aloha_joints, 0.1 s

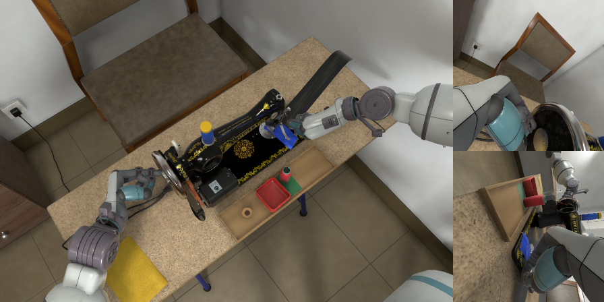R joints 63 88 -50 115 124 -23 -111, 661 -406 789, 70 1 -71, 2 100 3, 0, tips 21 46 153, 24 71 155, 9 55 92. L joints 73 47 -46 116 61 -44 92, 732 29 884, -2 -93 -38, -95 -10 30, 0, tips 30 -54 100, 28 -47 147, 8 -54 93. Torso joints 329. Base. Camera 324 61 1800, 35 -21 -91, -59 -81 -3
[1.281, 0.827, -0.797, 2.020, 1.067, -0.769, 1.601, 0.00, 0.030, -0.054, 0.100, 0.028, -0.047, 0.147, 0.008, -0.054, 0.093, 1.094, 1.533, -0.877, 1.999, 2.167, -0.393, -1.932, 0.00, 0.021, 0.046, 0.153, 0.024, 0.071, 0.155, 0.009, 0.055, 0.092, 0.329, 0.000, 0.000, 0.000]

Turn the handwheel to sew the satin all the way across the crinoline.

[1.185, 0.861, -0.784, 2.138, 0.946, -0.765, 1.696, 0.00, 0.030, -0.055, 0.099, 0.027, -0.050, 0.149, 0.008, -0.054, 0.093, 1.091, 1.532, -0.879, 1.996, 2.172, -0.392, -1.939, 0.00, 0.021, 0.046, 0.153, 0.024, 0.069, 0.155, 0.009, 0.055, 0.093, 0.330, 0.000, 0.000, 0.000]
